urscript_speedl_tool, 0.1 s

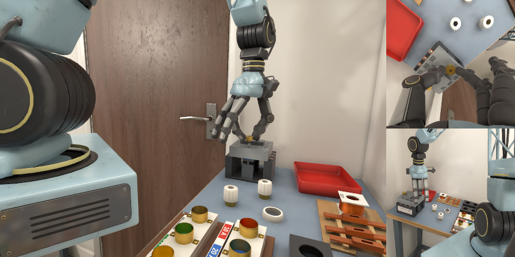R 166 118 615, -2 100 -1, -96 -2 -26, 19, tips 0 -22 176, 30 95 176, 0 20 177, -30 95 176. Camera 264, 0 17 99, 100 0 0

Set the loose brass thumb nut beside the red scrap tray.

speedl(in_tool([0.024, -0.014, -0.019, 0.00, -0.01, 0.52]), a=5)
rq_move(247)
set_thumb([0.000, 0.000, 0.000])
set_index([0.000, 0.000, 0.000])
set_middle([0.000, 0.000, 0.000])
set_ring([0.000, 0.000, 0.000])
